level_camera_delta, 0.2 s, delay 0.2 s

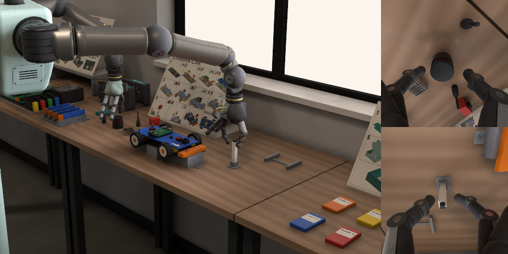R 150 746 1991, 0 100 0, -69 0 72, 32, tips 0 -25 145, 23 103 129, 0 24 147, -23 103 129. L -313 781 2425, 1 100 0, 29 -1 96, 63, tips 0 41 145, 23 -103 129, 0 -40 147, -23 -103 129. Base. Camera 1623, 0 33 94, 100 0 0

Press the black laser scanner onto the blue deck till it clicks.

R499501498500500500499t500499500i500500500m500500500r500500500 L502500498t500500500i500500500m500500500r500500500 B500500500
